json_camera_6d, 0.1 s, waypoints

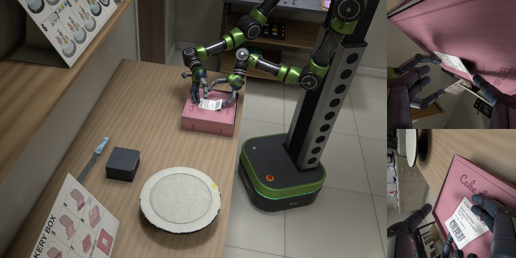R 35 -147 1781, 10 99 -10, -42 13 90, 74, tips 0 -46 145, 12 46 147, -12 45 146. L 115 -159 1821, -77 64 -4, 64 76 -8, 80, tips 0 50 145, 12 -47 146, -12 -47 147. Base. Camera 1221, 5 -74 -68
{"right": {"position": [0.035, -0.147, 1.781], "rotation": [-0.901, 0.052, -0.430, -0.421, 0.132, 0.898], "gripper": 0.074, "thumb": [0.000, -0.046, 0.145], "index": [0.012, 0.046, 0.147], "middle": [-0.012, 0.045, 0.146]}, "left": {"position": [0.115, -0.159, 1.821], "rotation": [0.023, 0.088, 0.996, 0.641, 0.763, -0.083], "gripper": 0.080, "thumb": [0.000, 0.050, 0.145], "index": [0.012, -0.047, 0.146], "middle": [-0.012, -0.047, 0.147]}, "base": [0.000, 0.000, 0.000]}

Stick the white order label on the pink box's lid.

{"right": {"position": [0.035, -0.147, 1.782], "rotation": [-0.903, 0.057, -0.426, -0.416, 0.134, 0.899], "gripper": 0.075, "thumb": [0.000, -0.046, 0.145], "index": [0.012, 0.046, 0.147], "middle": [-0.012, 0.048, 0.147]}, "left": {"position": [0.122, -0.158, 1.826], "rotation": [0.148, 0.150, 0.978, 0.658, 0.723, -0.210], "gripper": 0.080, "thumb": [0.000, 0.049, 0.145], "index": [0.012, -0.047, 0.146], "middle": [-0.012, -0.047, 0.146]}, "base": [0.000, 0.000, 0.000]}
